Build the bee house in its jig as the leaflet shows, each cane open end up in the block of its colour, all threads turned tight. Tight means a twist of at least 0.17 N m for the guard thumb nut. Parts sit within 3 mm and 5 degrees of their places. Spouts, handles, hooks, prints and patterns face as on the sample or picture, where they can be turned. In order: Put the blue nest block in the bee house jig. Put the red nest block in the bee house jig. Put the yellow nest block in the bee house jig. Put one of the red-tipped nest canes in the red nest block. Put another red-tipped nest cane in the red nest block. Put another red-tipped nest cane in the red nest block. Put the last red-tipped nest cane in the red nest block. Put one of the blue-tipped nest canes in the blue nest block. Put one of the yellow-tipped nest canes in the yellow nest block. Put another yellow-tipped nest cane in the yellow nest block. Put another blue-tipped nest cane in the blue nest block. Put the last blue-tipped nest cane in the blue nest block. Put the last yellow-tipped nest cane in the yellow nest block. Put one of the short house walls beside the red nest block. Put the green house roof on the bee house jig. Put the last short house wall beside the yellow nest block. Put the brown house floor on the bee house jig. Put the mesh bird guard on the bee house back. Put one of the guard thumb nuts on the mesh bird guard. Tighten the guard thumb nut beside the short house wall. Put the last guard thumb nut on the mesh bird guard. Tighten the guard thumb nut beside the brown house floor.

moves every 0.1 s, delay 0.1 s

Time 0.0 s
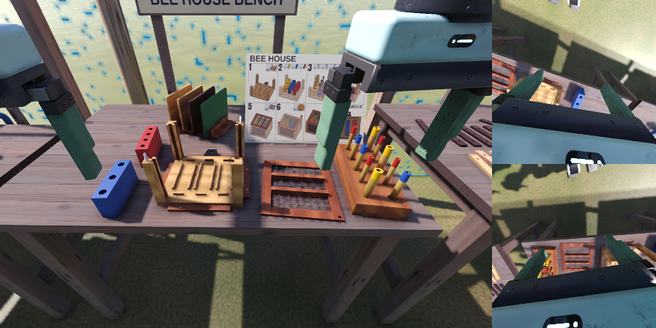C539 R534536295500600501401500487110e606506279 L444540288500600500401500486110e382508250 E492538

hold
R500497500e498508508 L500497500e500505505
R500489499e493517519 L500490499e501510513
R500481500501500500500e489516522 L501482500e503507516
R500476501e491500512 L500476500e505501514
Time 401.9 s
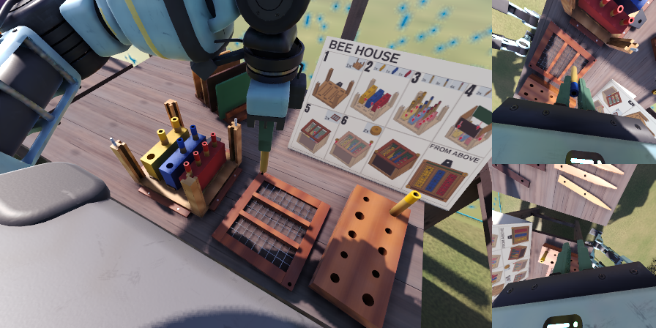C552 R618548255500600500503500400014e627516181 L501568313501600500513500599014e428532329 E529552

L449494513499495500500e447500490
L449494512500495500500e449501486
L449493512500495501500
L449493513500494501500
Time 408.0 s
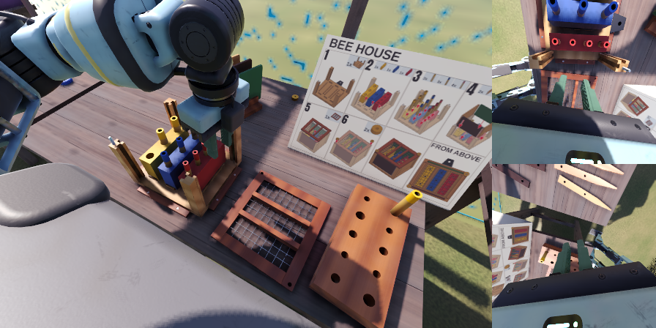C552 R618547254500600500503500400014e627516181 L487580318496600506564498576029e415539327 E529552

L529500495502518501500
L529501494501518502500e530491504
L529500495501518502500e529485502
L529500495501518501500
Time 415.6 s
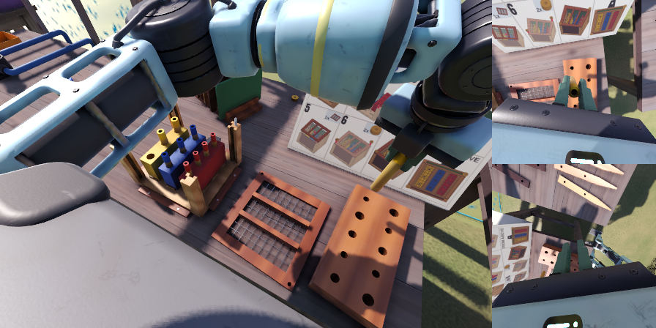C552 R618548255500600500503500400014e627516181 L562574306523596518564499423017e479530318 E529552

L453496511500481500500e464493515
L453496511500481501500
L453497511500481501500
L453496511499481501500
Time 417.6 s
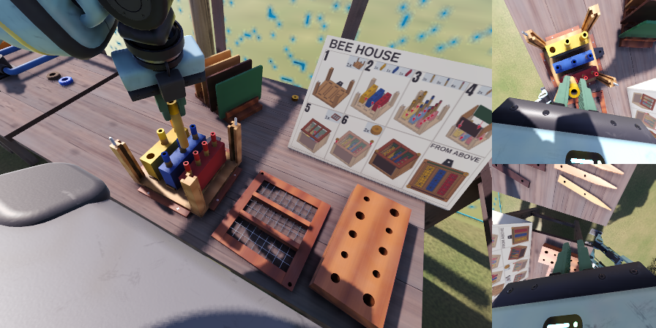C552 R618548255500600501503501400014e627516181 L464566328485596524585500552017e397526318 E529552

L459500508500492500500
L457510508500490500500
L461520508500487501500
L471524506500489501500
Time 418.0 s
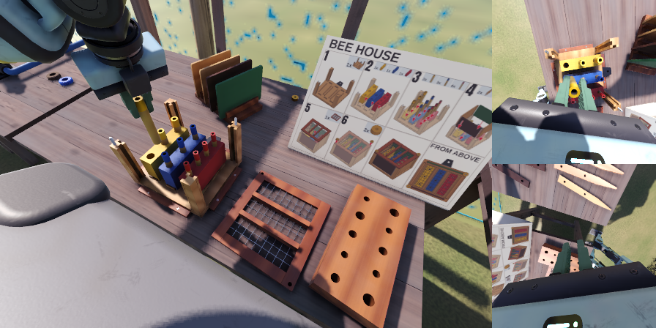C552 R618548255500600501503501400014e627516181 L447568332482596522575499566017e384529310 E529552

L482523504500493500500
L491518502500497500500
L497513501
L500508500
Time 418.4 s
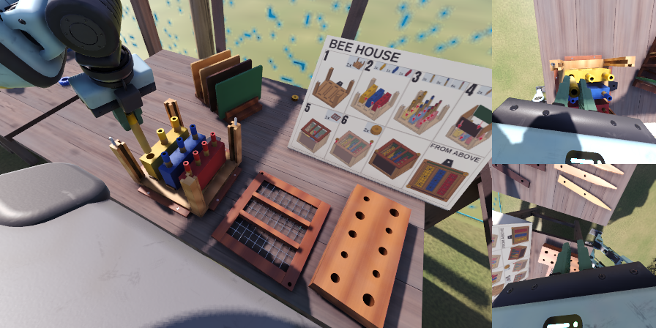C552 R618548255500600500503500400014e627516181 L440577333479596520569500573017e378535305 E529552

hold
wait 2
L501500500
hold
hold
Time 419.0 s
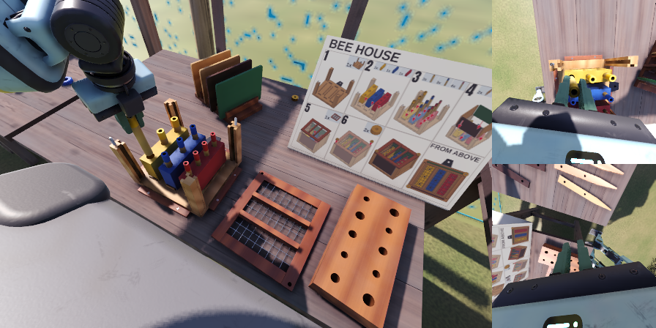C552 R618548255500600500503500400014e627516181 L440579333479596520569500572017e377535305 E529552

hold
L499501500500499500500
L499503501
L499504501
L500505500501500500500
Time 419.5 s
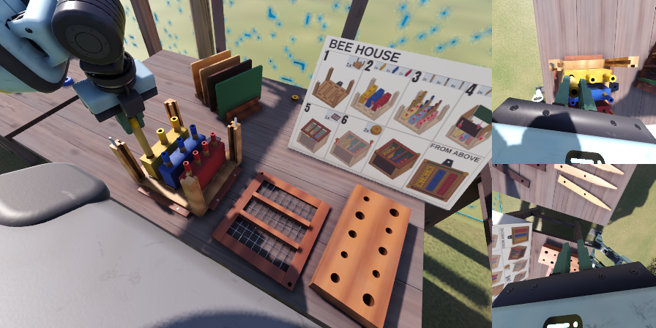C552 R618548255500600500503500400014e627516181 L440579333479596519568500573017e377536305 E529552

L500506500
L500507500
L500511500
L500515500
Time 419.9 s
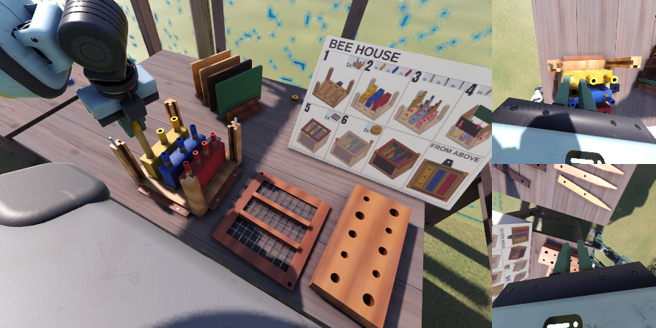C552 R618548255500600500503500400014e627516181 L440582333479596520568499573017e377537304 E529552

L500521501
L500525501
L500526500
L500522500
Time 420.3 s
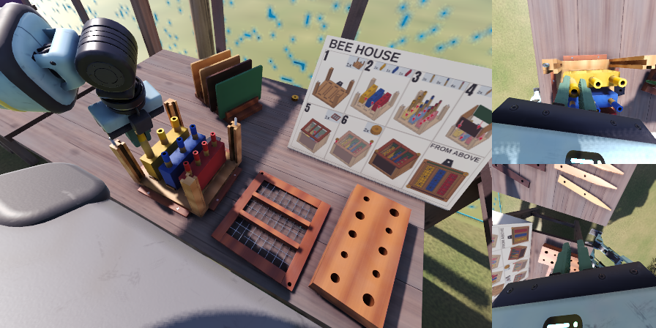C552 R618548255500600500503500400014e627516181 L440592333479596520568500573017e377539304 E529552

L500515500500500501500
L500509500
L500504500500500500500
L500502500
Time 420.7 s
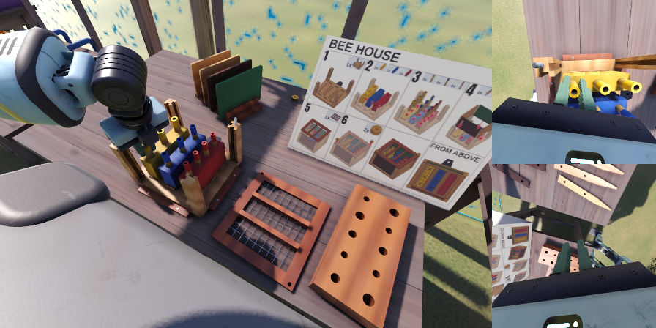C552 R618548255500600500503500400014e627516181 L440598333478596520568500573017e377540305 E529552

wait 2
L500500500
hold
L500500500500500500512
hold
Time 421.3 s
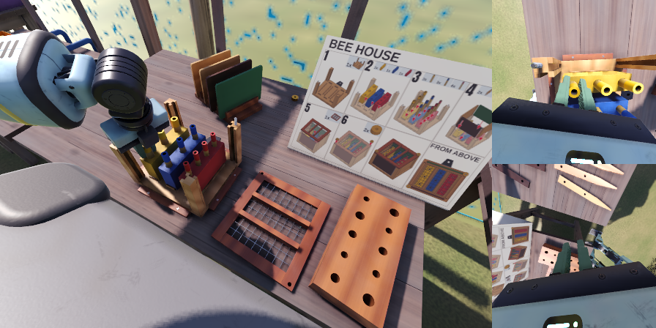C552 R618548255500600500503500400014e627516181 L440598333479596520568500573017e377540305 E529552

hold
hold
L500498500
L500486500
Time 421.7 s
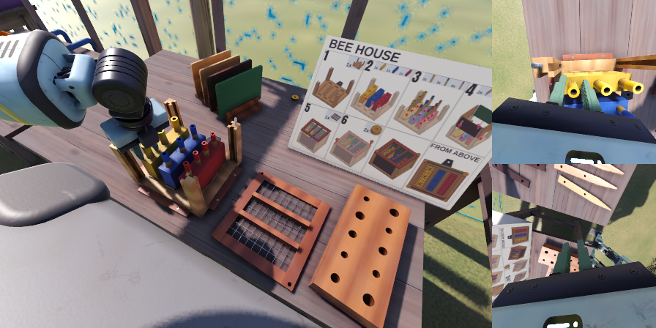C552 R618548255500600500503500400014e627516181 L440598333479596520568500573029e377540305 E529552

Re500500499 L501472501e500490500
L505462506
L510459512500498500500
L511472513500493499500
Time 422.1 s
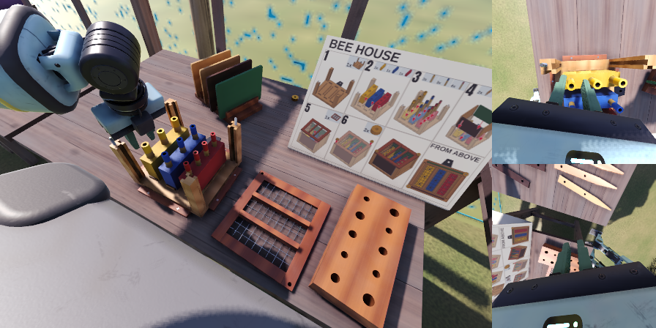C552 R618548255500600501503501400014e627516181 L441585335479596520568500573029e380536307 E529552

L509487511500486497500
L507495509500483496500
L507497508500482496500
L508498509500482496500
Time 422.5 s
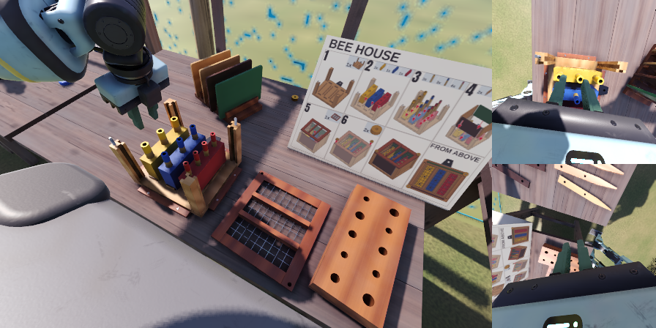C552 R618548255500600500503500400014e627516181 L445580339479596517554497584029e383534310 E529552

L508498510500482496500
L509499510500482496500
L509499510500482496500e510494506
L510499511501482497500
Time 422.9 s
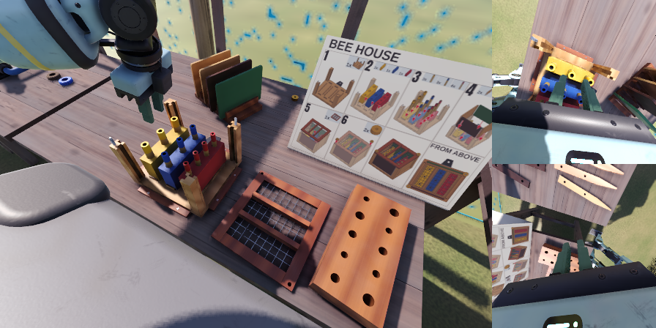C552 R618548255500600500503500400014e627516181 L448579344481598511529495596029e387533313 E529552

L511499512501482496500
L511500513500482496500
L511500514500482496500
L512500514500482496500
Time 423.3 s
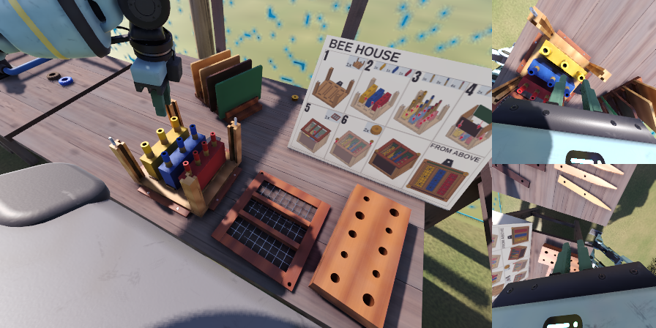C552 R618548255500600500503500400014e627516181 L454578349484599505498494600029e393531317 E529552

L512501514501483496500
L512501513501483496500
L512500513500482496500
L512500514500482496500
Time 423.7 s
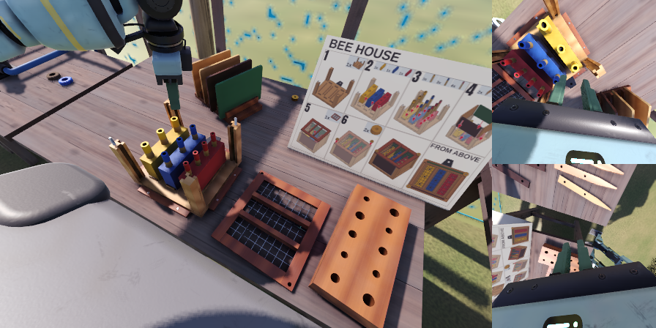C552 R618548255500600500503500400014e627516181 L458579355489599503475494597029e396531319 E529552

L512500514500482496500
L512500514501482496500e510496504
L512500514501482496500
L512500514500483497500
